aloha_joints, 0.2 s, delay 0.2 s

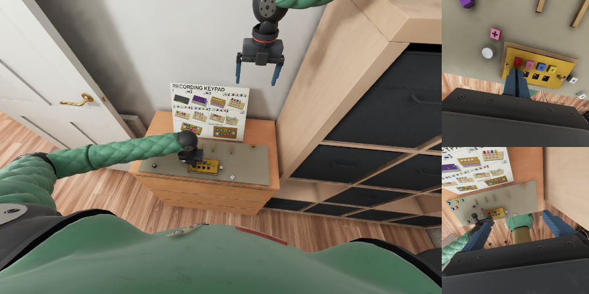R joints 127 30 -125 120 113 -64 74, 637 -61 460, 0 0 -100, 0 -100 0, 110. L joints 35 51 -72 125 48 -87 69, 500 184 53, 0 0 -100, -1 -100 0, 4. Torso joints 838. Camera 133 9 804, 54 5 -84, 10 -100 0
[0.615, 0.886, -1.252, 2.185, 0.834, -1.526, 1.203, 0.03, 2.221, 0.527, -2.190, 2.088, 1.965, -1.109, 1.292, 1.00, 0.838]

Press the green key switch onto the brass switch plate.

[0.608, 0.885, -1.255, 2.172, 0.824, -1.514, 1.196, 0.00, 2.221, 0.527, -2.190, 2.088, 1.966, -1.109, 1.291, 1.00, 0.838]
